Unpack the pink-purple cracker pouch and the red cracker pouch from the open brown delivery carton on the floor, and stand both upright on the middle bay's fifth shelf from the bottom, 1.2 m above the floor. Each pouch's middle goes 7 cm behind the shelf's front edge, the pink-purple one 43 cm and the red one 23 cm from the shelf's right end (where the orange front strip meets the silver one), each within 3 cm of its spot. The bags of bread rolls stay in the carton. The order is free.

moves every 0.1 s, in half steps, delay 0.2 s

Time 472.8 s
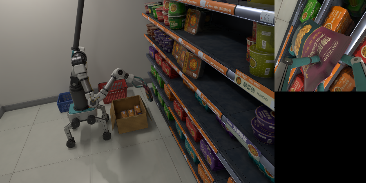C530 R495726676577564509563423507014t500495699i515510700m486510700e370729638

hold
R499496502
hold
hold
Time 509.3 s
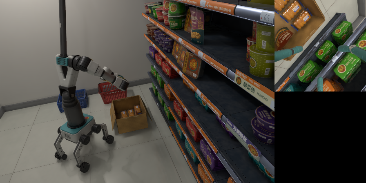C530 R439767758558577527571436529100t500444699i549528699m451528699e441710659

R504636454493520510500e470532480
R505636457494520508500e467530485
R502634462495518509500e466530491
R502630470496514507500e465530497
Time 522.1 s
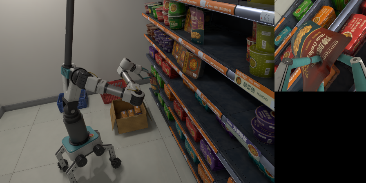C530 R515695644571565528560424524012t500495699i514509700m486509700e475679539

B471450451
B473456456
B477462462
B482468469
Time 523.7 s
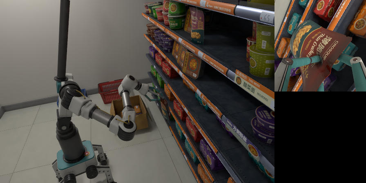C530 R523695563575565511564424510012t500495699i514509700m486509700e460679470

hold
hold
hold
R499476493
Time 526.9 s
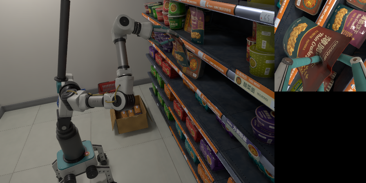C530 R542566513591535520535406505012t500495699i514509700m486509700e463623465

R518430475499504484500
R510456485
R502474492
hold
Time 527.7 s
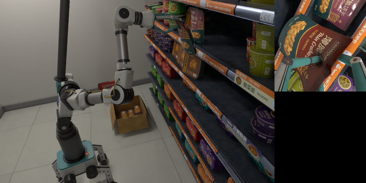C530 R546552508595526518526404505012t500496699i514509700m486509700e462618467

hold
R494496503
hold
hold
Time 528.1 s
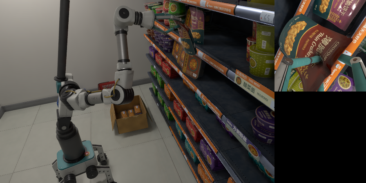C530 R546552508595526518526403505012t500496699i514509700m486509700e462618467

hold
hold
hold
R516496504
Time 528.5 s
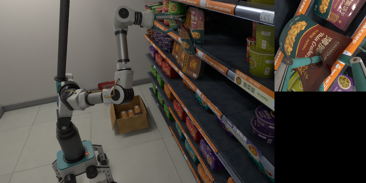C530 R546552508595526518526403505012t500496699i514509700m486509700e462618467

R538494504
R562494508499500502500
R575494508
R582494507499500502500
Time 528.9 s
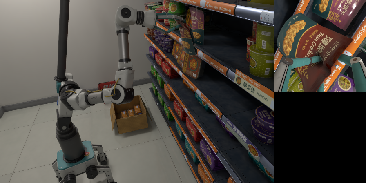C530 R551552509595527518526404505012t500496699i514509700m486509700e463617469

R584494508499500502500
R581496509498500504500
R575498508498500504500
R562502508497500505500
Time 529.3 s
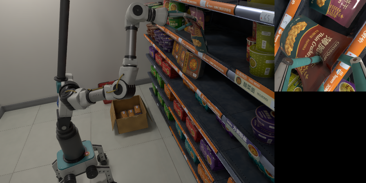C530 R564552510594529518528404505012t500496699i514509700m486509700e465614476

R551504507498500508500
R544510507497500510500
R540512510499500511500
R534516509499500511500
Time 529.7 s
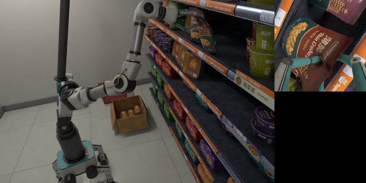C530 R574553511592533518533406507012t500496699i514509700m486509700e466609483

R526518507497500510500
R518520505e501496507
R509522505498502504500
R505524503
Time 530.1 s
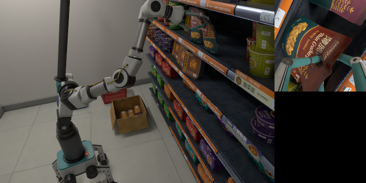C530 R579557512590539518538408508012t500496699i514509700m486509700e466606487

R505524503501500503500
R511516506500500500500
R518508505501500498500
R524504506501500494500
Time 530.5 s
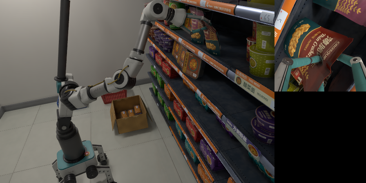C530 R581561512590540517539408508012t500496699i514509700m486509700e466608486

R528500508502500492500
R529498509502500492500
R530498507502500492500
R530496507500500491500
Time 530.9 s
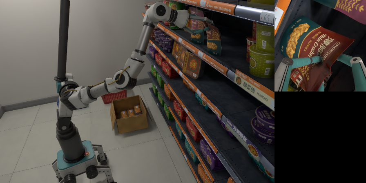C530 R586561513591537518536407507012t500496699i514510700m486509700e467609488

R528498506500500491500
R520498506
R509498505
hold
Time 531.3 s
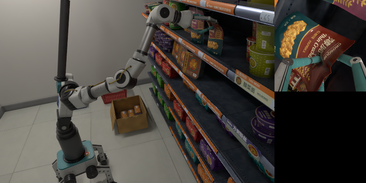C530 R591561514593533518532406507011t500497698i514510700m486510700e468609490

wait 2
R496496503t500496500i496496499m504496499
R496496503502500496500t500484501i500498499m500498499
R495494502502500492500t500478501i506501499m494501499
Rt500480500i508503499m492502499
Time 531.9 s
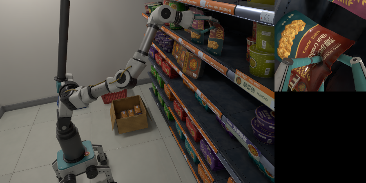C530 R591561514593532518532405507011t500493699i512508700m488509700e468609490

Rt500487500i506503500m493503500
R497496501i502501500m498501500
Rt500500501i496498499m505498499
R497498501t500508499i490495497m510495497
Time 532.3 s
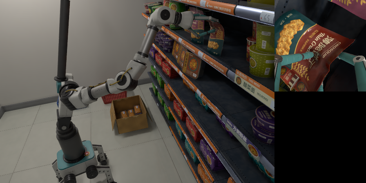C530 R591560514594529518529404506036t500472698i519511699m480511699e468612488

Rt500512498i486492496m514492496
Rt500509498i489494497m511494497
Rt500504499i507504502m493504502
Rt500501500i507504502m493504502
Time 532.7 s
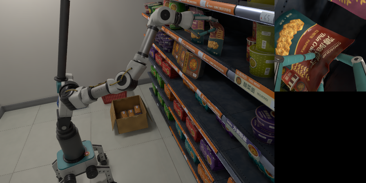C530 R591560514594529518529404506009t500484697i507504696m492504696e468612488

Ri507504502m493504502
Ri508504502m492504502
hold
Ri508504502m492504502
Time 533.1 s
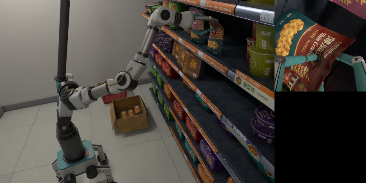C530 R591560514594529518529404506020t500485697i515509698m485510698e468612488

Ri508504502m492504502
Ri508504501m492504501
Ri508504501m492504501
Ri508504501m492504501
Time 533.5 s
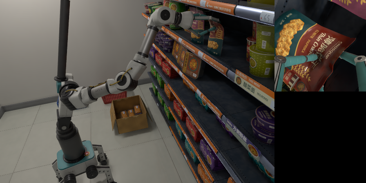C530 R591560514594529518529404506036t500485697i525515701m474515701e468612488

Ri508504501m492504501
Ri508504501m492504501
Ri508504501m492504501
Ri508504500m492504500
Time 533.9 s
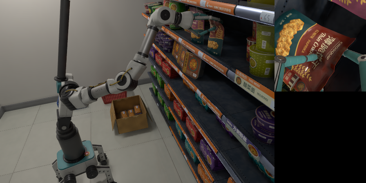C530 R591560514594529518529404506053t500485696i536521702m463522702e468612488

Ri508504500m492504500
Ri508504500m492505500
R496496503501500498500i508504500m492505500
R495496502i508505500m492505500
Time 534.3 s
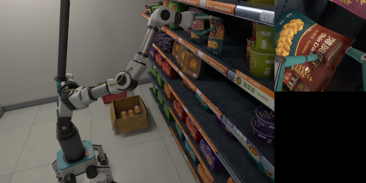C530 R591560514594529518529404506069t500485697i547527703m452527703e468612488

R495496502502500496500i508505499m492504499
R495496502501500494500i508505499m492504499
R495496502i508504499m492505499
R495496502501498494500i508504499m492505499
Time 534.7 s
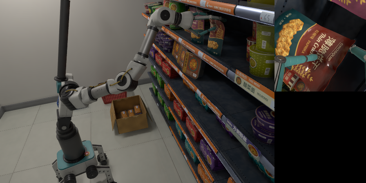C530 R591560514594528518527404505083t500485697i556532702m443532702e469613487

Ri508504499m492505499
R495494502501500494500i508505498m492504498
R495494502501500494500i508505498m492504498
Ri507504498m493504498
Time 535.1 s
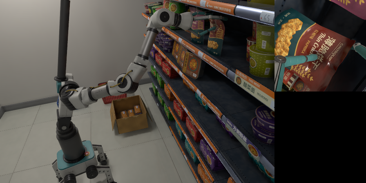C530 R591560514595525519525403505099t500485697i566538701m433539701e469615486

R495496502500500496500m495503499
R495496502501500494500i503502500m496502500
Rm497502499
R495494502501500494500i502501500m497502499
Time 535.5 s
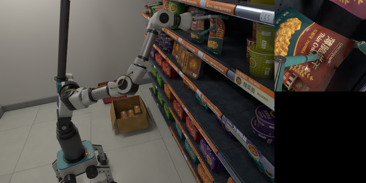C530 R591559514596522519522403504112t500485697i574542699m425543699e469617485

Ri503502500m497502500
R495494502501500494500m498501500
Ri503502500m498501500
R496496500501500494500i503502499m497502499
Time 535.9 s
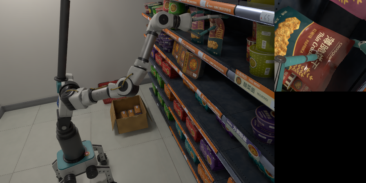C530 R591559514596520519519402504118t500485697i578545699m420546698e469618483

Ri503502499
R495494502501500494500i503502499
R495494502m498501500
R494494503501500494500i502501500
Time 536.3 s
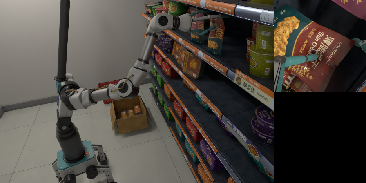C530 R591558513597516519516401503123t500485697i582548698m417548698e469620482

R487496500i502501500m498501500
R478496499i502501500m498501500
R470496498i503501499m497502499
R466496496i503501499m497502499
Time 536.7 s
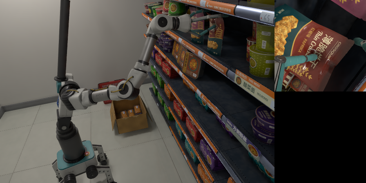C530 R590558513597514519514401503127t500485697i584549698m415549698e469622481

R463496496m497502499
R463498496i502501500e493508474
R470498498m498501499
Ri502501499m498501499
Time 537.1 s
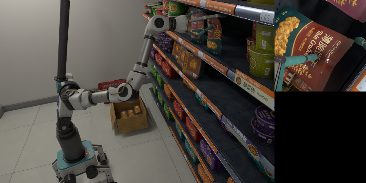C530 R585558513597514519513401502132t500485697i587550697m411551697e469624477

Ri503502499
hold
Rm499501500
Ri501501500
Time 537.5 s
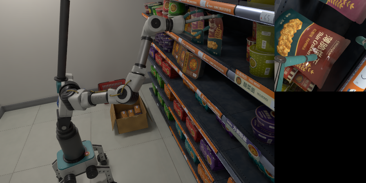C530 R583558512597514519514401502137t500485697i591552696m409552696e468624475

hold
hold
hold
hold
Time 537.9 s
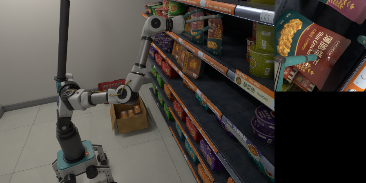C530 R583558512597514519514401502139t500485697i592554696m408553696e468624475

R479496498t500473504i477487505m523487505
R460496495t500448503i466480504m534480504
R431496489499500502500t500451501i477487502m522487502
R410494486t500468498i498499499m502499499
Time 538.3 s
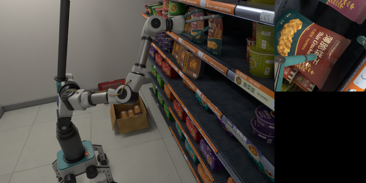C530 R582558512597514519514401502128t500466700i577545700m423545700e467625474

R391494483500498504500t500481499i511506499m490506499
R379496481t500483500i514508500m486508500e471516439
R373496480t500484500i514508500m485508500e467512438
R373496480498500504500t500488500i510506500m490506500e467510442
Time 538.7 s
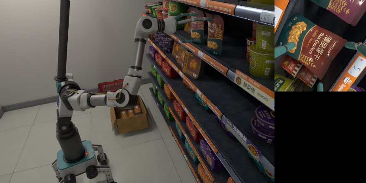C530 R568558509597515519515401503150t500418699i571541699m430541699e464627466

R381496482498500504500t500494500e470506450
R393496484e474504459
R413498488e478504465
R435498490e484502475
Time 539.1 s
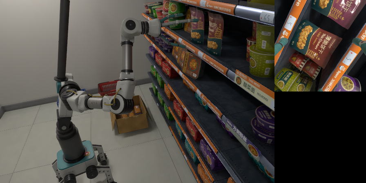C530 R549558506597516519516401503175t500403699i583548699m417548699e460628458

R460498495e487500482
R479496498499500502500
hold
hold
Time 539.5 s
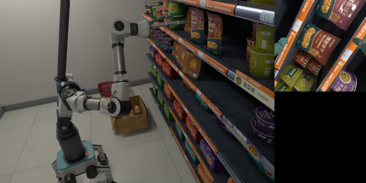C530 R540558504597517519517401503175t500403699i583548699m417548699e457628455

hold
hold
hold
hold
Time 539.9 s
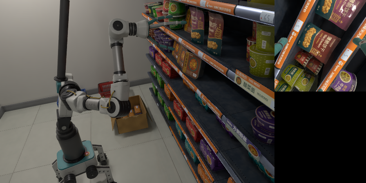C530 R539558504597518519517402504175t500403699i583548699m417548699e457628455

hold
hold
hold
hold
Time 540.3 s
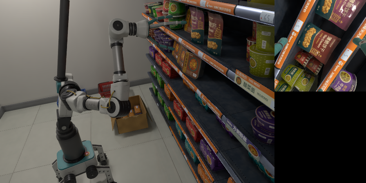C530 R539558504597518519517402504175t500403699i583548699m417548699e457628455

hold
hold
hold
hold
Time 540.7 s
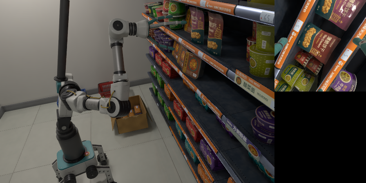C530 R539558504597518519517402504175t500403699i583548699m417548699e457628455

hold
hold
hold
hold
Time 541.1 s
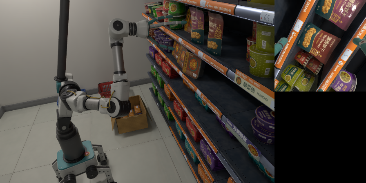C530 R539558504597518519517402504175t500403699i583548699m417548699e457628455

hold
hold
hold
hold
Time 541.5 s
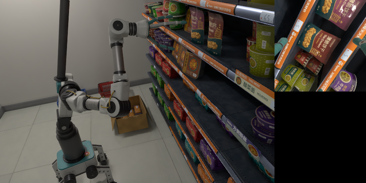C530 R539558504597518519517402504175t500403699i583548699m417548699e457628455

done
